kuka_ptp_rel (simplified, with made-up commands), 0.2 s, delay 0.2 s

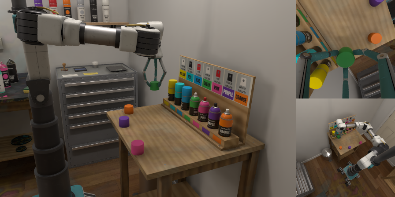R joints 82 23 -84 98 83 -94 -44, 578 -7 1013, 0 0 -100, -49 87 0, 44, tips 0 -28 199, 24 14 199, -25 14 199. Torso joints 440. Base. Camera 50 -1131 1364, 38 87 -33, 92 -40 1

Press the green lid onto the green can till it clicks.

PTP_REL {A1 1.52, A2 1.87, A3 0.19, A4 -4.22, A5 1.01, A6 -0.37, A7 -5.96}
GRIP(29.2)
